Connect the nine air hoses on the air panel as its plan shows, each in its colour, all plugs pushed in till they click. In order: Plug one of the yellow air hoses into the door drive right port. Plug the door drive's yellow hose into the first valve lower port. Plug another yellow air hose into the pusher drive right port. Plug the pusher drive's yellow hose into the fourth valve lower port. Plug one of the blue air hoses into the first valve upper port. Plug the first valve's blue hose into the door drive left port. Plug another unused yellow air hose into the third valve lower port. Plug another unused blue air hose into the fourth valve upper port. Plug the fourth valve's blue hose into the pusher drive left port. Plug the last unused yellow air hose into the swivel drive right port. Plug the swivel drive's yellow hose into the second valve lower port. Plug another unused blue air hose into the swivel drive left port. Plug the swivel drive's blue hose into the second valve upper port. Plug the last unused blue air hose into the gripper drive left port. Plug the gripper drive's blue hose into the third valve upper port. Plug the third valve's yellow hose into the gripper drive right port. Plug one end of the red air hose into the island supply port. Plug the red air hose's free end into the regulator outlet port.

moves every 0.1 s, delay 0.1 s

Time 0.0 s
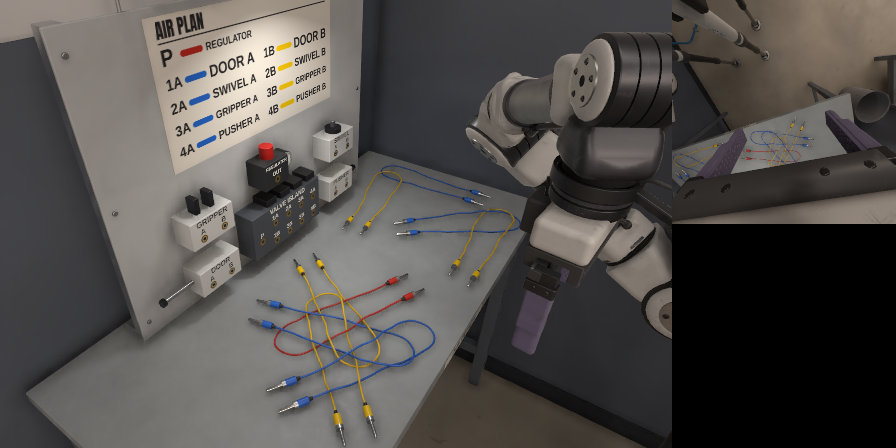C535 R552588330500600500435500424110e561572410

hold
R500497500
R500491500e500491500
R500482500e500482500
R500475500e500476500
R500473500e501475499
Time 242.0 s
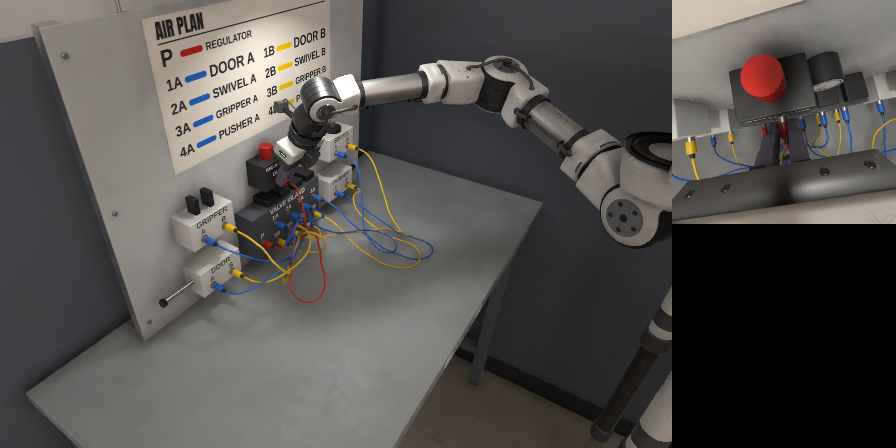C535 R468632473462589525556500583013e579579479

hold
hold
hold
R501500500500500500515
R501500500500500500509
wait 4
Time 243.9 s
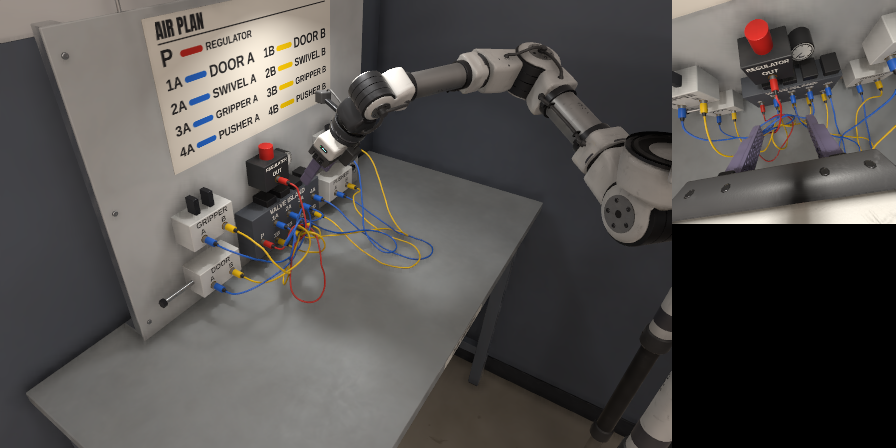C535 R491621461452582532555500583060e599575486

R540488478504500506500
R531491483503500504500
R521494489502501503500
R510497494
R504499498500500500500
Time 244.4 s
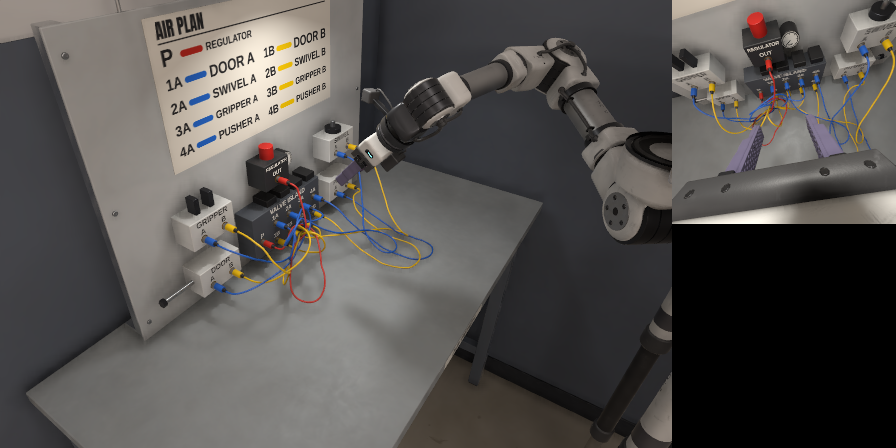C535 R505617453446576536556500583060e609573487

hold
hold
hold
hold
hold
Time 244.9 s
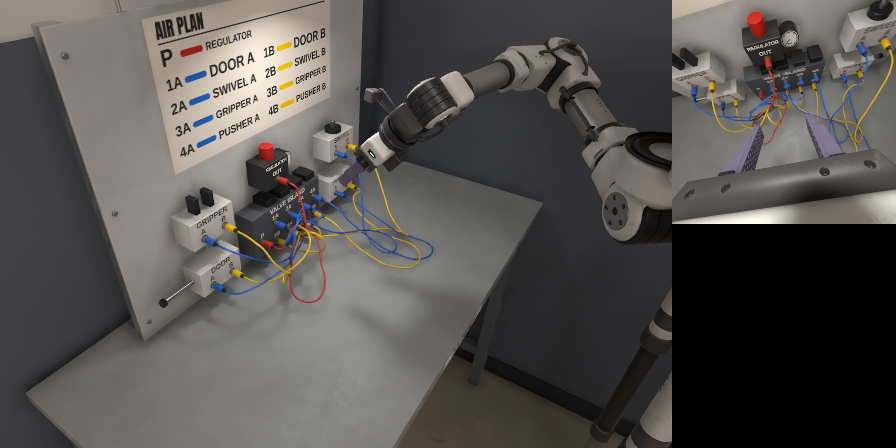C535 R505617453447576536556500583060e609573487

hold
hold
hold
hold
hold
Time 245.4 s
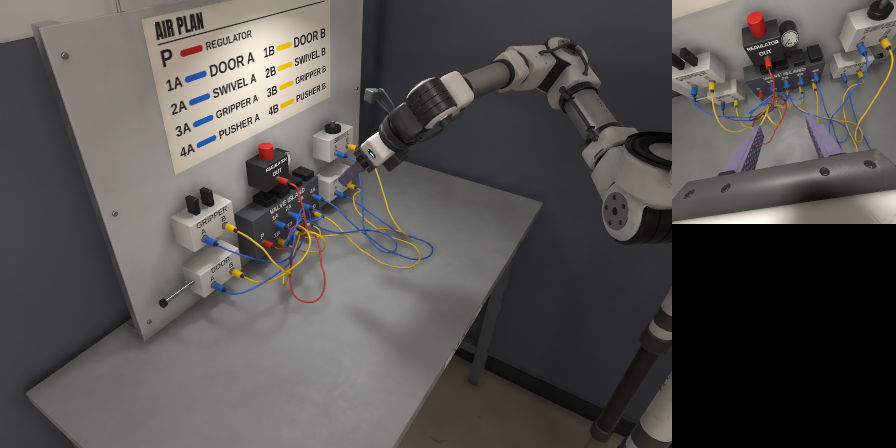C535 R505617453447577536556500583060e609573487

done
